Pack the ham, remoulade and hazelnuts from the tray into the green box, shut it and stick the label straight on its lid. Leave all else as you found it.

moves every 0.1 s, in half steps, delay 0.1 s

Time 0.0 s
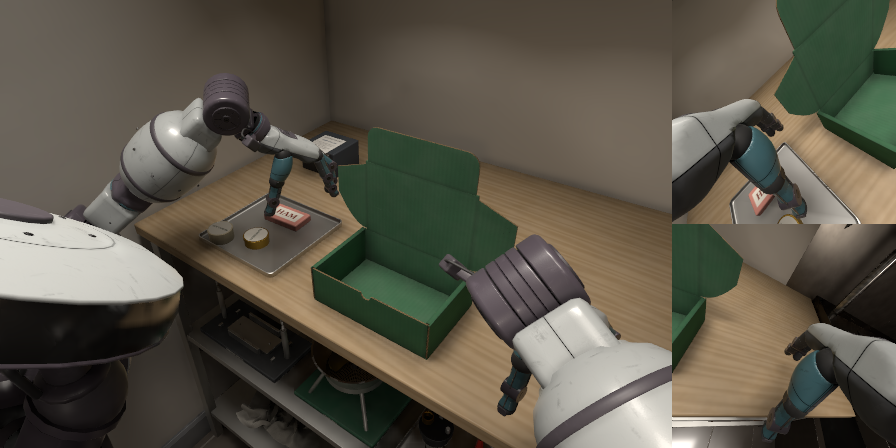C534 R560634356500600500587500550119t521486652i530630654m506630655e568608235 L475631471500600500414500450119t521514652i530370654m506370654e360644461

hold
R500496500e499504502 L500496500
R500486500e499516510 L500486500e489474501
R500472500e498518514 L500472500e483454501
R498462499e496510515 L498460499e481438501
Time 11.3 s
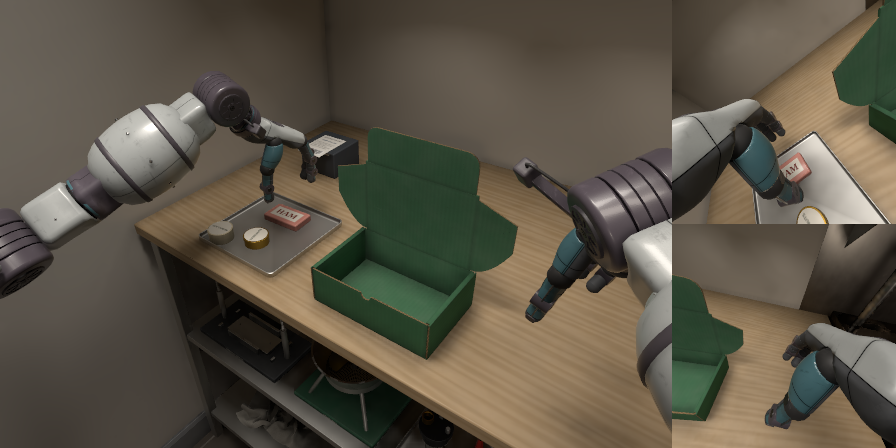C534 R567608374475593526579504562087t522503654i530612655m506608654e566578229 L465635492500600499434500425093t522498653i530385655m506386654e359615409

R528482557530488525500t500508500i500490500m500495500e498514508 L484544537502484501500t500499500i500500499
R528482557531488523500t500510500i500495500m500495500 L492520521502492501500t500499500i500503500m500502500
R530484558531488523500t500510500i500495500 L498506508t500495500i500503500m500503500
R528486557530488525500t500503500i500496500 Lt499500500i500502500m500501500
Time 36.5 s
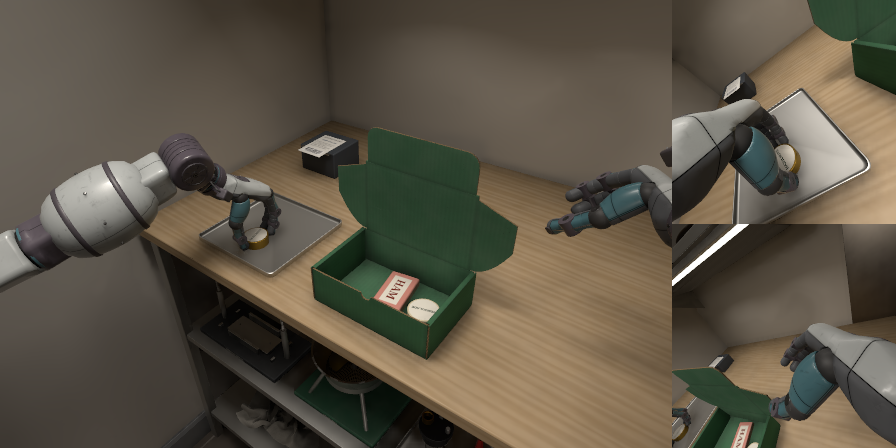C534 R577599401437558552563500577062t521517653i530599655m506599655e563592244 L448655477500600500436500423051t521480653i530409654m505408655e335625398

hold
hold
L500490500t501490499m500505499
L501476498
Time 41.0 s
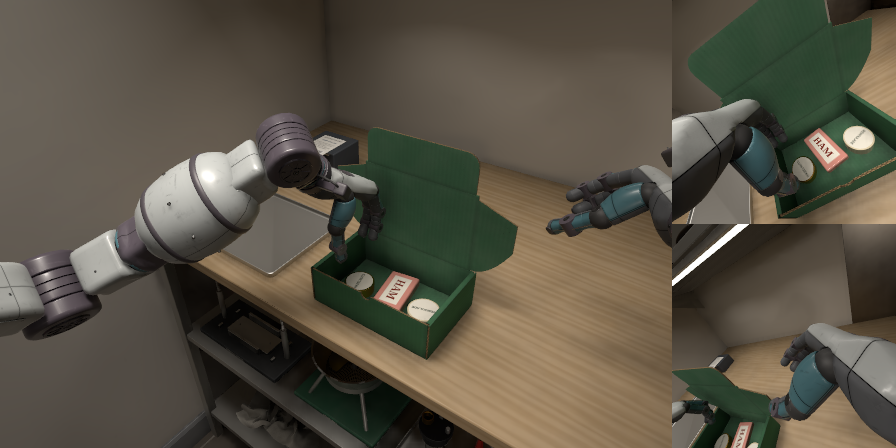C534 R577600401437558552563500577062t521517653i530599655m506599655e563592244 L499629436506600495436500423062t522484654i530401655m505401655e376627400

L439452541475500470500
L442456544475500470500
L449458548475500470500
L458456555475500470500
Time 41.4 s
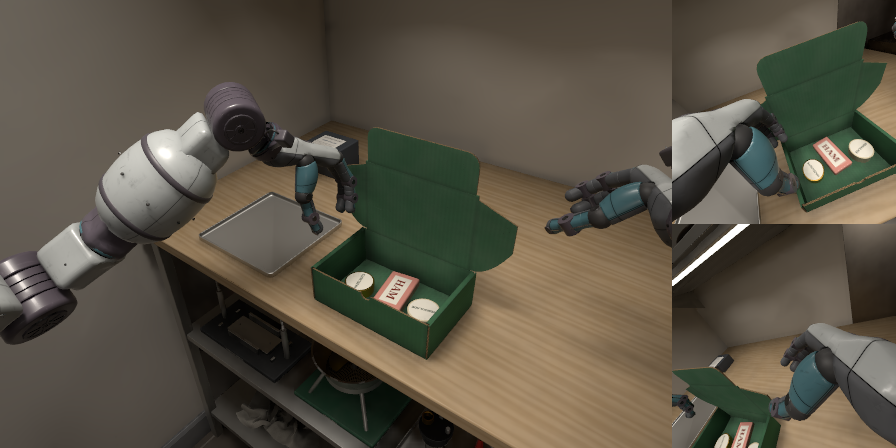C534 R577599401437558552563500577062t521517653i530599655m506599655e563592244 L488618443526594480436501423062t522483654i530401655m505401655e365629400

L466460561475500472500
L477462566476500473500
L488470559480500476500
L496480545484498481500
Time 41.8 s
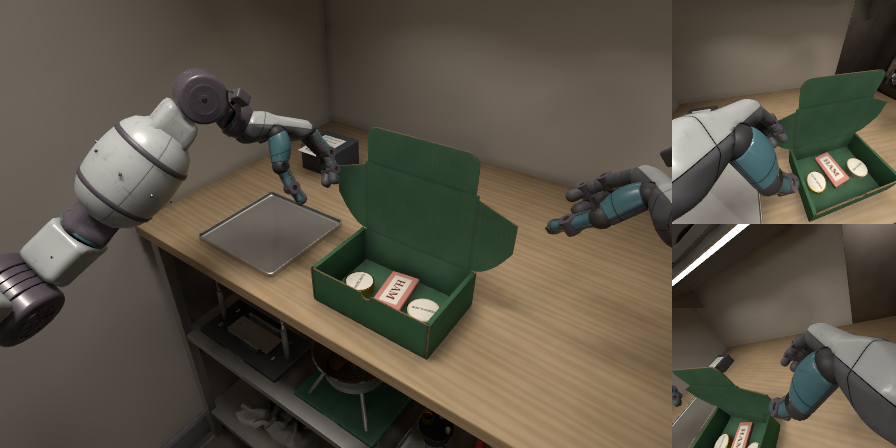C534 R577599401437558552563500577062t521517653i530599655m506599655e563592244 L483609456545581463436500423062t522483654i530401655m505401655e364629400

L499490527491498489500
hold
L499498502501500498500
L501500498
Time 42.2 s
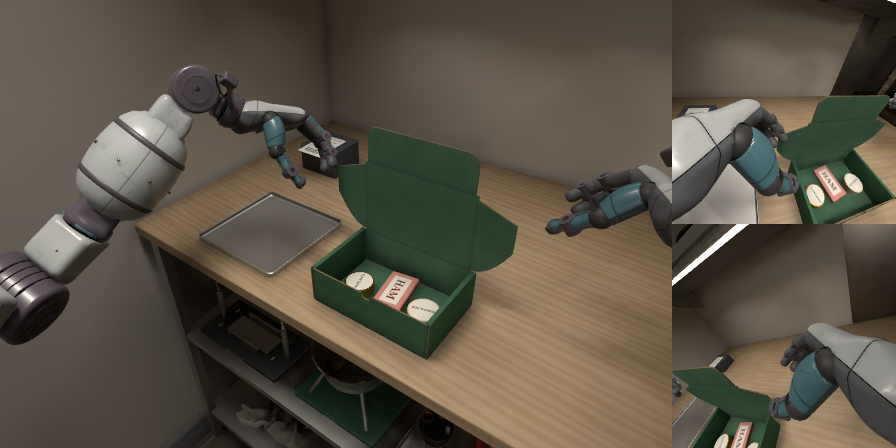C534 R577599401437558552563500577062t521517653i530599655m506599655e563592244 L483607459549577460436500423062t522483654i530401655m505401655e365629400

hold
R498502501t500502500i500498500m500498500 L501500502t500498500i500502500m500503500
R490508507t500505500i500495500m500495500e501498502 L502498515495500495500t500495500i500505500m500506500
R479518517i500495500m500495500e500502508 L504494530491500489500
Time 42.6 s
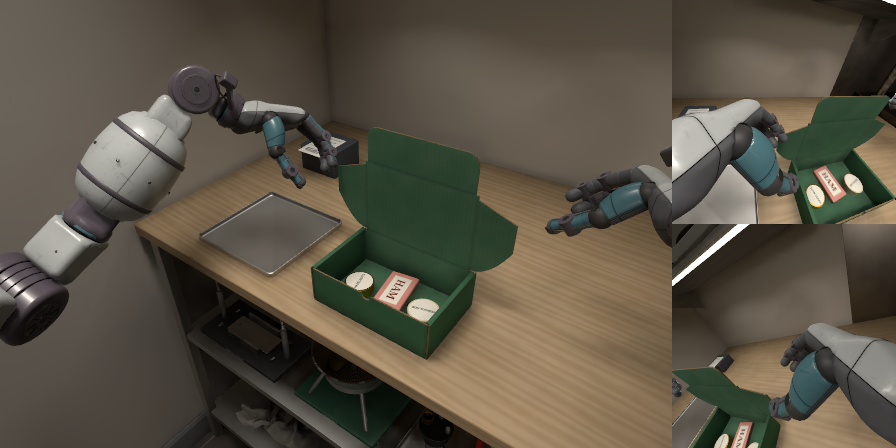C534 R577600401437558552563500577060t522518653i530598655m506598655e563592245 L483607460549577460436500423059t522482654i530402655m505403655e365629400

R462532531t500504500i500495500m500495500e495512517 L517494552484500481500t500495500i500505500m500506500
R448544544t500504500i500495500m500495500e491522526 L534496565480500476500t500495500i500505500m500506500
R446548545t500504500i500495500m500495500e490524530 L551516549480500476500i500505500m500506500
R454544539t500504500i500494500m500495500e491522526 L559534520483498481500t500495500i500505500m500506500
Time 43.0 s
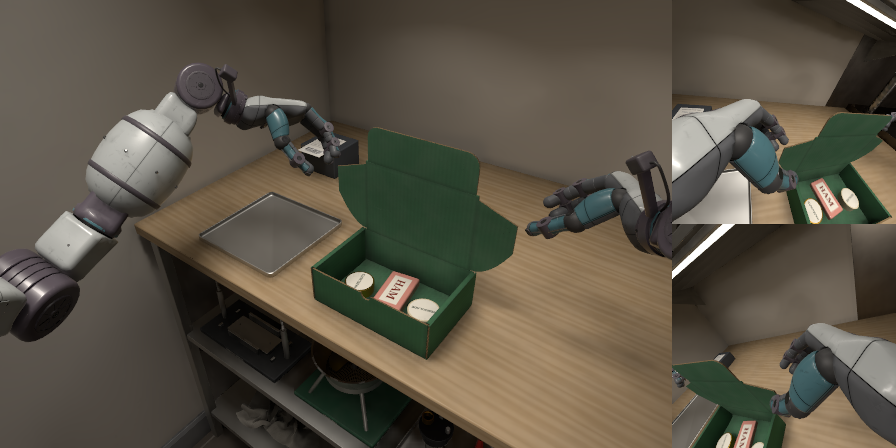C534 R568606408437558552563500577048t522523653i530591655m506591654e562596249 L488605470558565451436500423046t522476654i530409655m506411655e374627401

R460534531t500504500i500494500m500495500e492518523 L555542490491498489500t500495500i500505500m500506500
R464528525t500504500i500494500m500495500e492516521 L544536475t500495500i500505500m500506500
R474518520t500505500i500494500m500495500e493510517 L530526473t499494500i500505500m500506500
R482514514t500505500i500494500m500495500e495506511 L520520481t499494500i500505500m500506500
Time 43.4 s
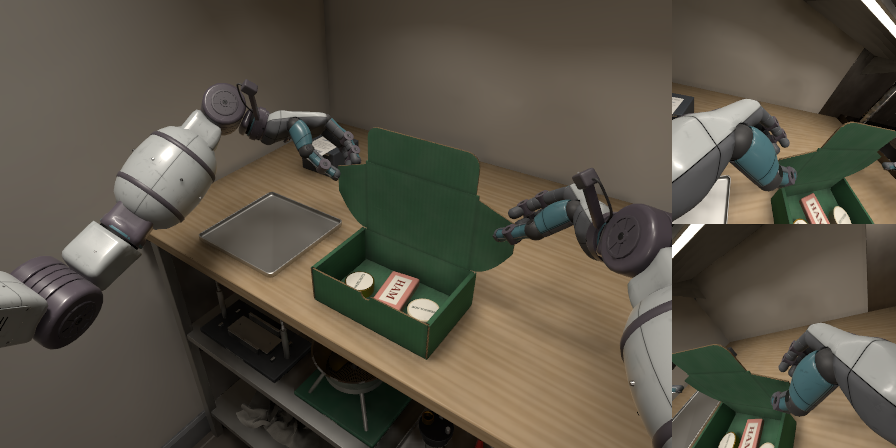C534 R561613414437558552563500577036t522528653i529583655m506585655e560599253 L498613468563557447436500423033t522471654i530416655m506418655e380631397

R492508508t499505500i500494500m500495500e498504506 L511510491t500494500i500505500m500506500
Rt499505500i500494500m500495500e499502502 Lt500494500i500506500m500506500
Rt500505500i500494500m500495500 Lt500494500i500506500m500506500
Rt500506500i500494500m500495500 Lt500494500i500506500m500506500
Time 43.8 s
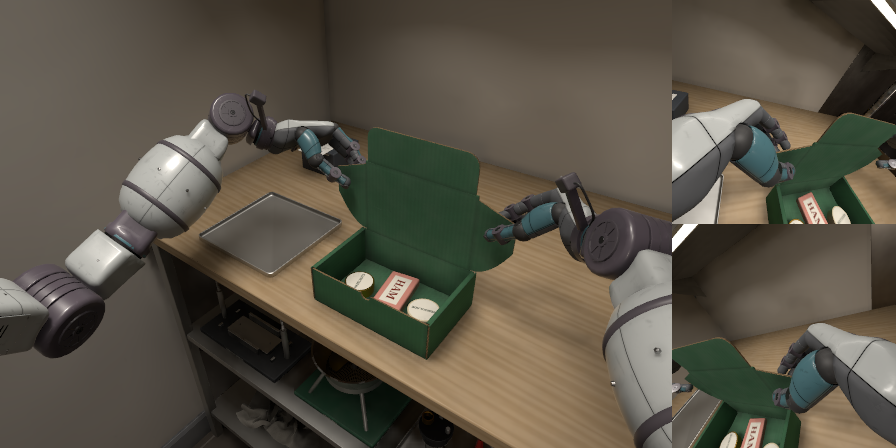C534 R559615416437558552563500577023t521534654i529576655m506578655e560599254 L500615466563558448436500423018t521463654i530423655m506426655e380632396

R501500498t500506500i500494500m500495500 Lt500494500i500506500m500506500
Rt500506500i500494500m500495500 Lt500494499i500506499m500506499
Rt500506500i500493500m500495500 Lt500494499i500506499m500505499
Rt500506500m500495500 Lt500494500i500505500
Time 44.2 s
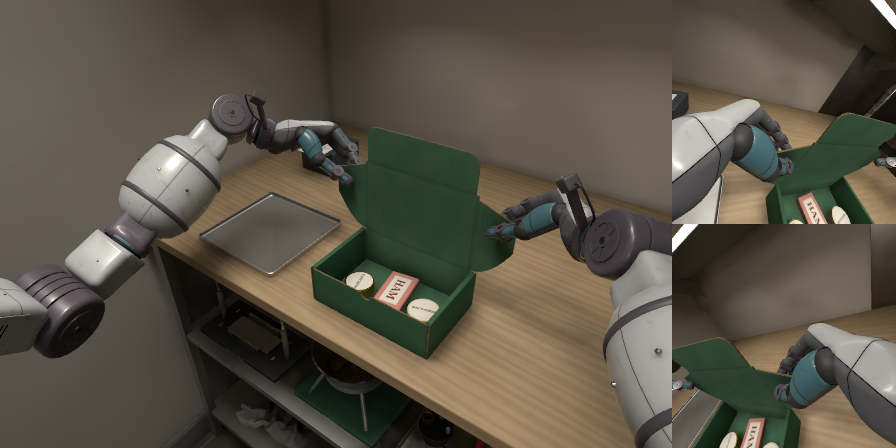C534 R559615416437558552563500577007t522542654i529567655m506571655e560599254 L500615466563558448436500423003t522456653i530431654m506434655e380632396

Rt500506500m500495500 Lt499500500m500501500
Rt500506500m500495500 Lt500498499i500499500
R498500499500506500500t500505498i500494498m500499499 L499500498500494500500t501493497i500502498m501504498
R495502496500512500500t501509496i500490496m500499498 L497500495500486500500t501487496i499505497m501505497
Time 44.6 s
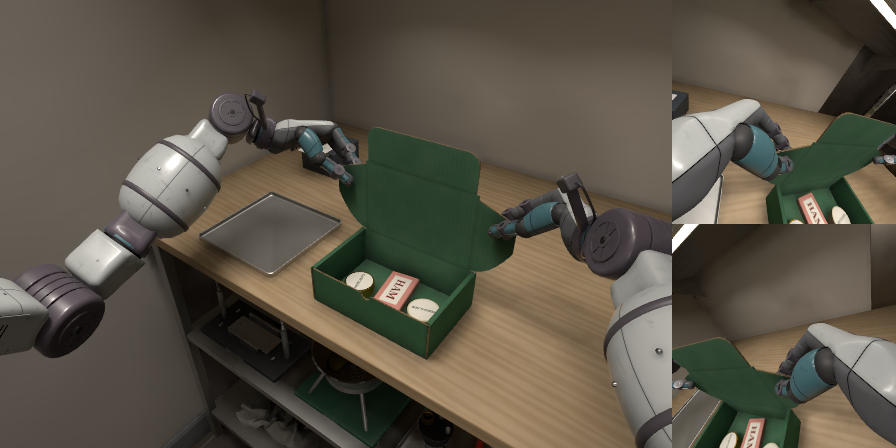C534 R559615415437558552564500577000t521546654i530566656m506567655e560599253 L500614466563558448436500423001t521455653i530433654m505434655e380633395

R490502491500524500500t501514494i500487495m500497497 L493500490500476500500t501485495i499507497m501506497
R485500487500532500500 L492500485500466500500t501486496m500506497
R483500487500538500500m500497499 L490500483500460500500m500507497
R482500489500540500500t501513496 L491500481500460500500
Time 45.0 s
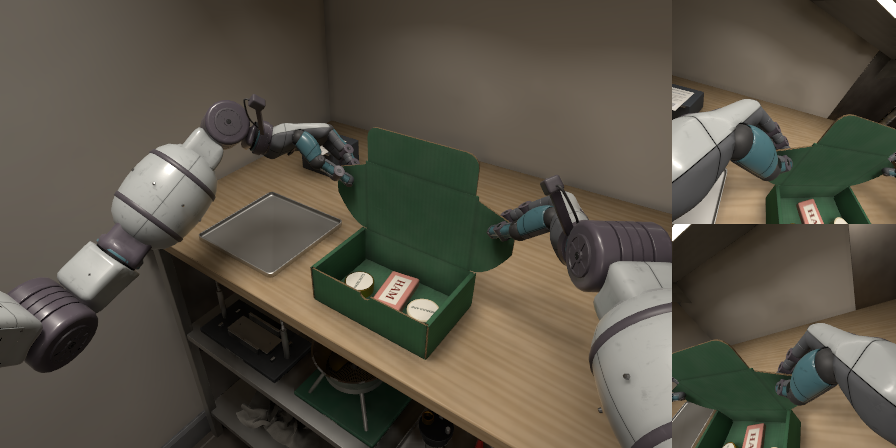C534 R558615414447558562576500565000t521547653i531564655m506567654e560601248 L499615465572558461452500412000t521453653i529435653m506434655e375640389

R481500493502542501500e478548498 L495500482500460500500t502487496
R479500494502542501500 L497500481500460500500
R478500496500540500500 L500500477500460500500
R474500497500540500500 L501500473500460500500
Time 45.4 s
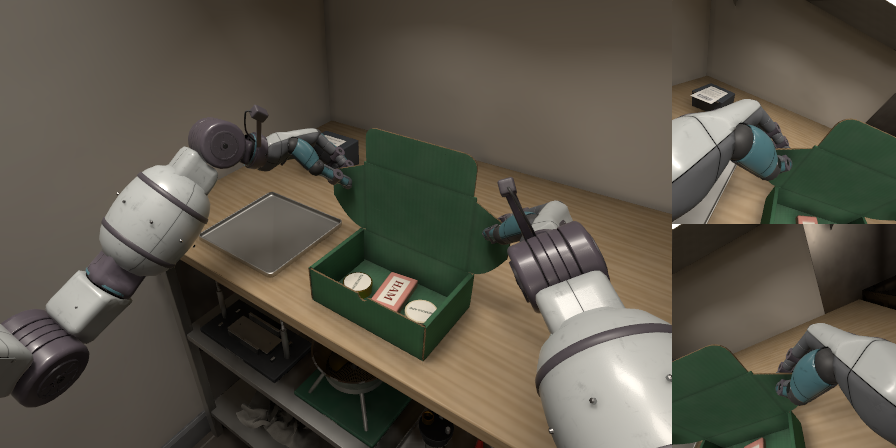C534 R556615412469558576593500537000t521547653i531564655m506568654e555611248 L497614462580558485481501402000t520452653i529435653m505432656e376648380

R469500498500542500500 L504500470498460499500t503488496m501509495
R465502501500542500500t504512496m501493497 L507502467498458499500e532528451
R459500505501540498500 L515502463500458500500e527520464
R454502510501540498500e459542572 L518502459500460500500e523512475
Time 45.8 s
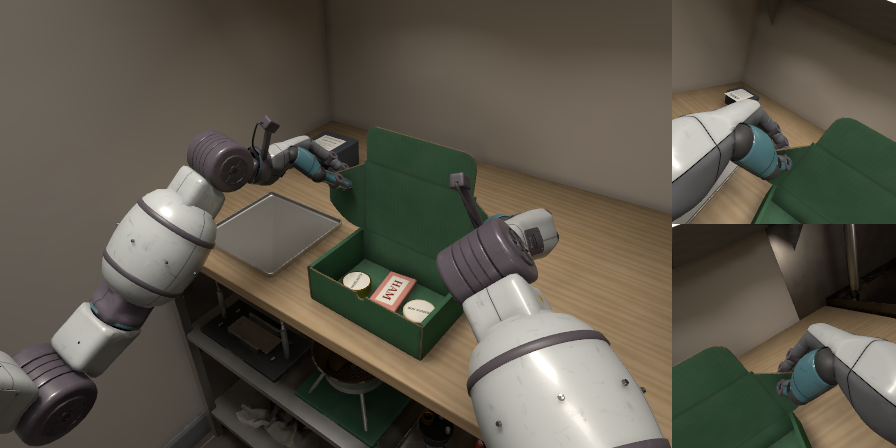C534 R553615411489557581599500513000t521548652i531564655m506568655e548621257 L497614458582557506507500400000t521452653i529433654m506434654e381654370

R448504517501538498500e455540579 L525504455500464500500e524508480
R445506518503534497500e452538576 L528506452502468499500m500505498e519506483
R445516510508524494500i498486495m500498499e456538548 L523516448505478495500e497510482
R451526499510514493500t500513496m499502501 L512526449509488490500e477522471
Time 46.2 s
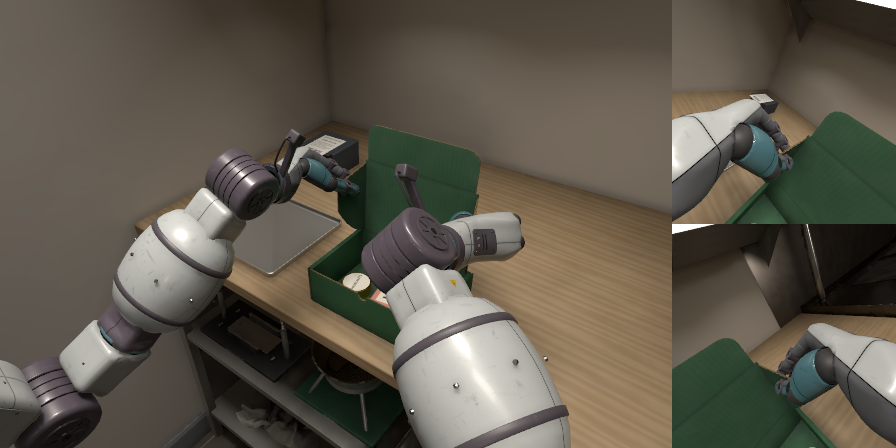C534 R545615413512555582599498487000t524547653i531569656m507564653e539628269 L499614452578555528533502405000t524452653i529429655m506434654e383656366

R455538490511504491500t499513496m500499500 L501538452511498489500
R461546485511498491500 L497546458511504489500
R467548485513494489500 L496548463511506491500
R469546485513492489500e486524454 L495546465511506489500
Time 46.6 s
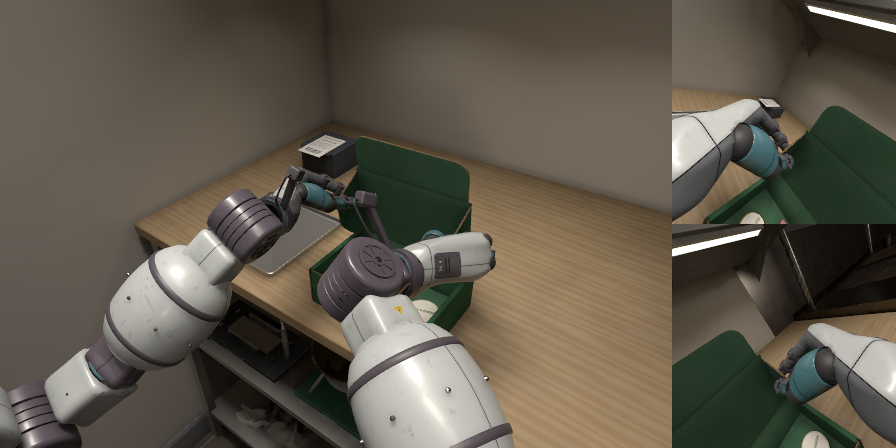C534 R539619408521546586598492480001t524549652i530574658m506567654e535635263 L496619444580546538538508408002t525451652i529425656m505431656e375662356

R467552483511494491500e488522455 L493552467511506489500
R469552483511494491500e487522457 L492554469511508489500
R478554483511494491500e488520455 L489554478511508489500
R488550484511494491500 L487550486511506491500
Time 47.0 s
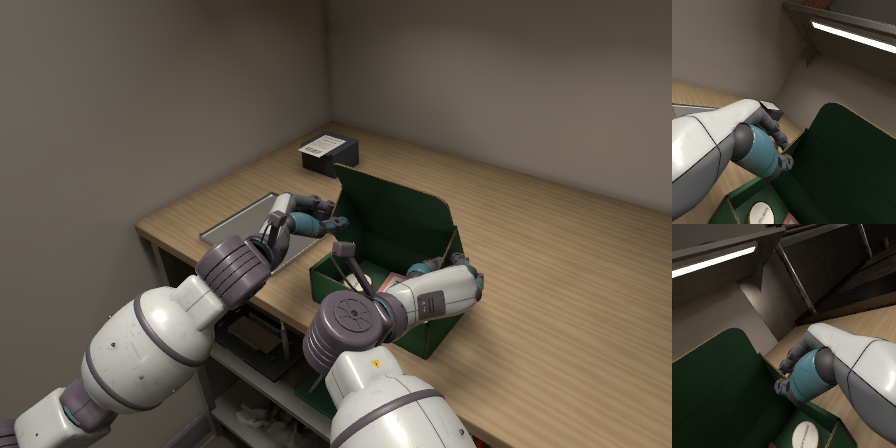C534 R534626403524535590597486479002t523548652i530574658m506567655e532639254 L492626439584535541539515409002t524451652i530425656m505431656e365667344

R495542488508494492500 L492542492508506492500e463508469
R498530493506494493500 L497530495505506495500
R500518500i499481494 L500520500
R499514502
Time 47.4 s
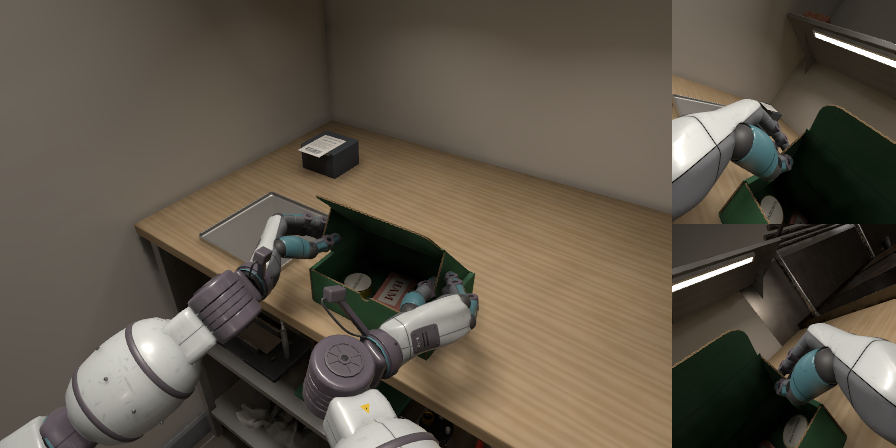C534 R533632400525527593596482480001t523547653i530572657m506566654e531641249 L489631437586527543539519410001t524452652i530427655m505433655e361668338

Ri499482494m500499499 Lt499488496m501506497
hold
hold
L504506501t499494498i500506498m500503499
L504502501t499500500i500499500m499500500
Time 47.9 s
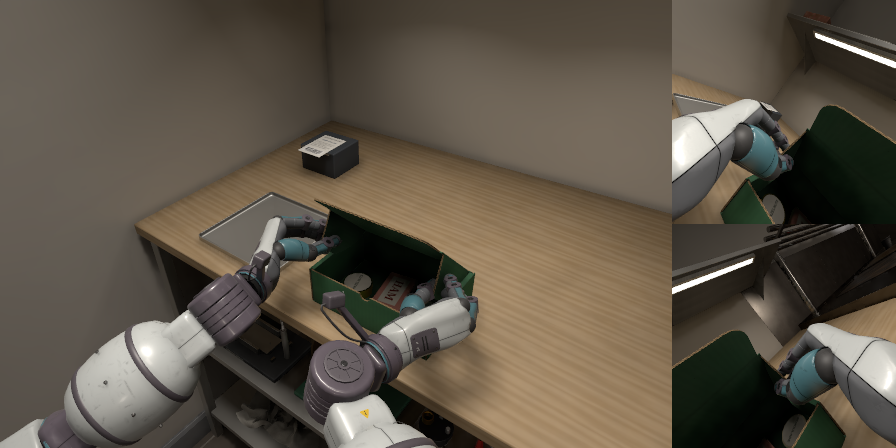C534 R533632400525527593596482480001t523547653i530571657m506565653e530641249 L489632437586527543539519410002t524452653i530427655m506433655e361668338

L502500501t500501500m500499500
L501500502
L501500502500502500500t500501500i500499500m500499500
Lm500499500
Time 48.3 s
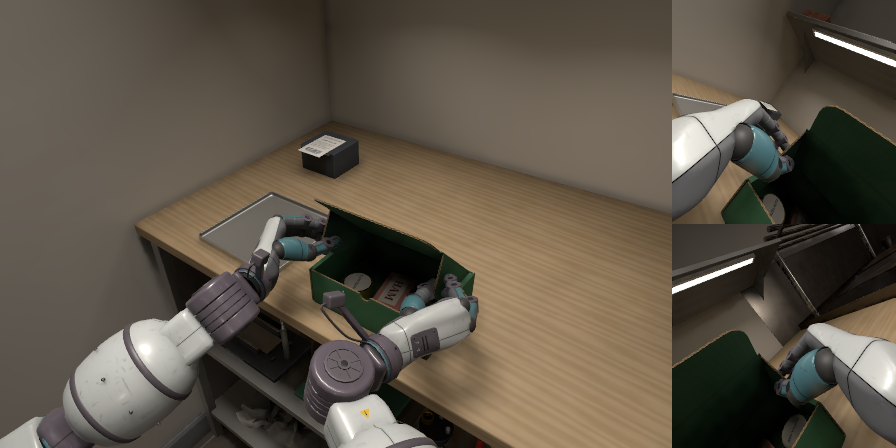C534 R533632400525527593596482480001t524547653i530571657m506565653e530641249 L489632437587528541538518409007t524455653i530425656m505431656e360668339

L502500501t500504500i500495500m500495500
Rt500514495m499500500 L500498500t499510500i500493499m500489499
L492500492t498513500i500491499m500487499
L480500482t498513500i500491499m500487499
L466500464t499507500i500496500e461504475
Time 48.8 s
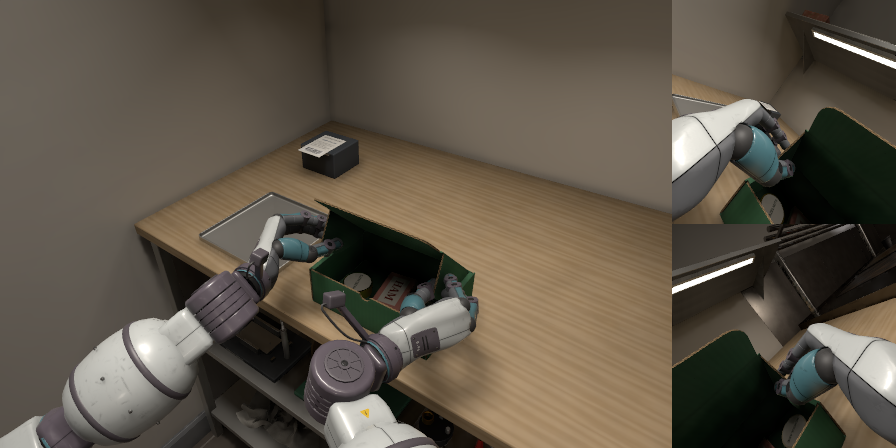C534 R533632400525527593596482480001t524547653i530571657m506565653e530641249 L488631436587528541537518409028t522466653i530416655m505419654e358668338

Rm501499499 L457496453501500502500e452502472
L464488449509502513500e450498486
L478476450516504523500e458492509
L496466455521506531500
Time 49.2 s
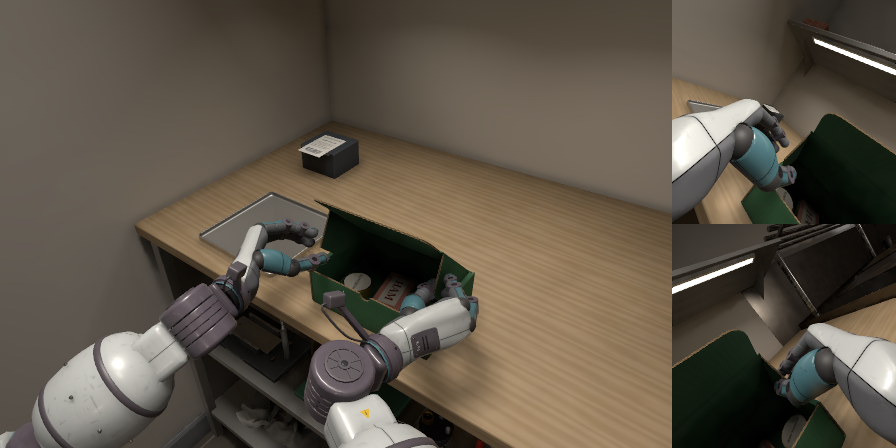C534 R533632400525527593596482480000t524547653i530571657m506565653e530641249 L481629427585531542536524410037t522471653i530414655m505413654e349668335

L502462461521506531500
L506460462522508533500
L508460463522508533500e489482553
L510458465522506533500e495480557
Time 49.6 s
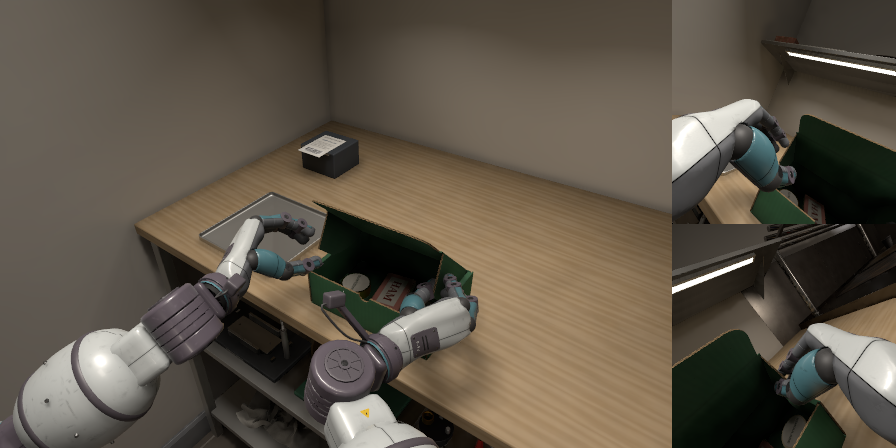C534 R533632400525527593596482480000t524547653i530571657m506565653e530641249 L481622418579543544524544414037t522471653i530414655m505413654e346665343

L512458466522506531500e503480555
L513458466522508531500e509480557
L517458467522508533500e517482557
L523458471522508533500e530480558
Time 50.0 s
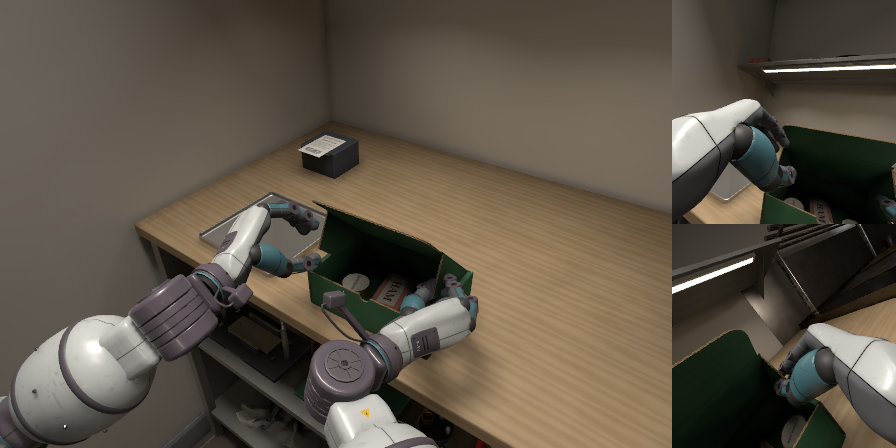C534 R533632400525527593596482480000t524547653i530571657m506565653e531641249 L483614411570552549509561421037t522471653i530414655m505413654e348662354

L528458473522506533500e538478558
L534462476520506533500e546476558
L539462480521506531500
L542466483522508533500
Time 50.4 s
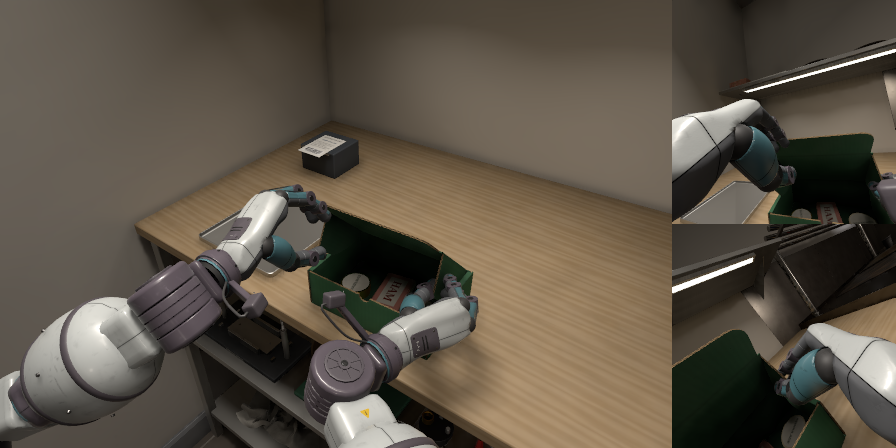C534 R533632400525527593596482480000t524547653i530571657m506565653e530641249 L488606406559559555491572432037t522471653i530414655m505413654e358657366

Ri500484494 L546468486522508533500
L545468488522508533500e557466555
L545472488521506531500e556464551
L536476489518506526500e546470542
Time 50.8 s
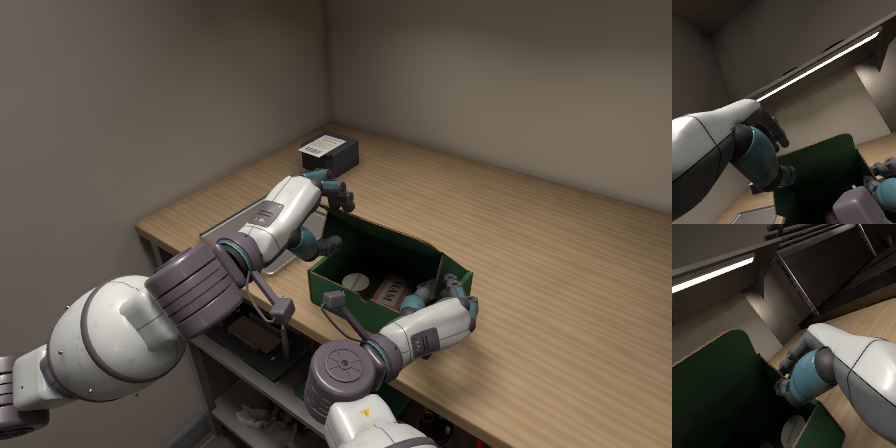C534 R533632400525527593596482480000t524547653i531571657m506565652e530641249 L496600404547562562470578445037t522471653i530414655m505413654e369651376

L527482491512504518500e536478529
L514490496506502510500e519488516
Le507494506
hold
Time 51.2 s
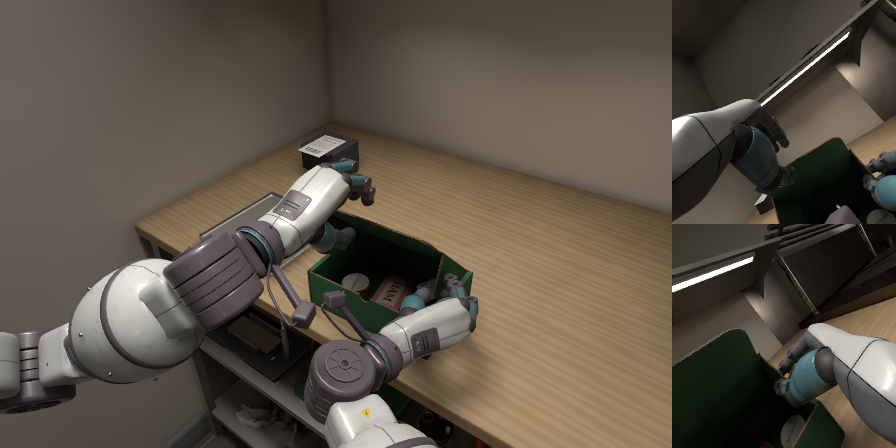C534 R533632400524527593596482480000t525548653i531571657m506565652e530641249 L500596402541562566461578451037t522471653i530414655m505413654e375648380

hold
hold
L503506505t500498500i500502500m500501500
L507512510498498501500t500495500i500505500m500504500
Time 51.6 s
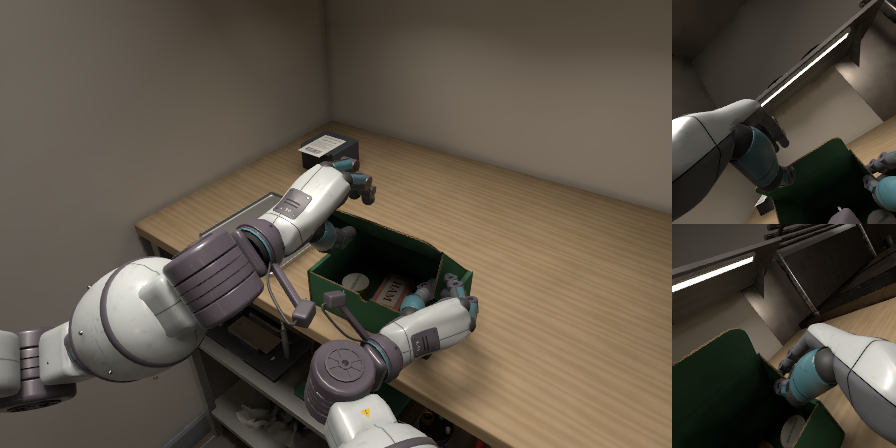C534 R533632400524527593596482480000t525548653i531571657m506565652e531641249 L500597402542562566461578451037t522471653i530414655m505413654e374648380

L511518520498496501500i500505500
L516522523498496501500t500496500i500505500m500504500
L516526525t500497500i500505500m500504500
L514526525t500497500i500505500m500504500
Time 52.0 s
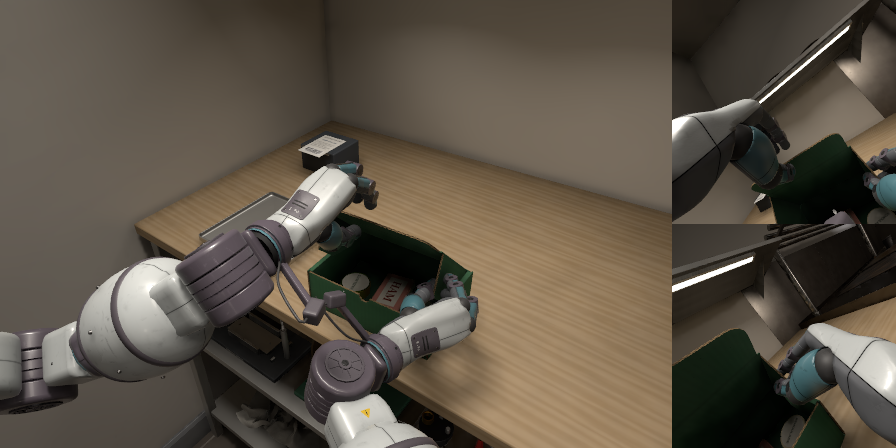C534 R533632400524527593596482480000t525548653i531571657m506565652e531641249 L503600406539564566461577449026t522465653i530420655m506418654e375648379

L511520520t499497500i500506500m500504500
L508512515t499496500i500506500m500504500
Lt500496500i500506500m500504500
L501502502t500496500i500506500m500504500
